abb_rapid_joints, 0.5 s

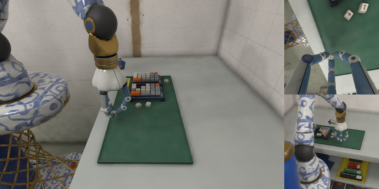R joints -11 26 -29 117 18 42 15, 446 -98 58, -1 -1 -100, 71 -70 0, 15, tips 0 -16 146, 13 8 147, -13 7 147. Torso joints 498. Base. Camera 554 -497 372, -4 84 -54, 100 3 -3
MoveAbsJ [-10.9,25.6,-29.5,117.2,17.7,41.8,15.1], vmax, fine, tool0;
g_MoveTo 14.6;
Set_thumb [0.0,-15.8,146.3];
Set_index [13.1,7.6,146.9];
Set_middle [-13.2,7.3,146.8];
Set_torso [497.9];
Set_base [0.0,0.0,0.0];

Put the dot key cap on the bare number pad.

MoveAbsJ [-17.5,25.9,-24.4,114.7,15.2,42.7,14.5], vmax, fine, tool0;
g_MoveTo 0.4;
Set_thumb [0.0,-12.8,145.0];
Set_index [8.6,5.0,144.7];
Set_middle [-8.8,4.8,144.7];
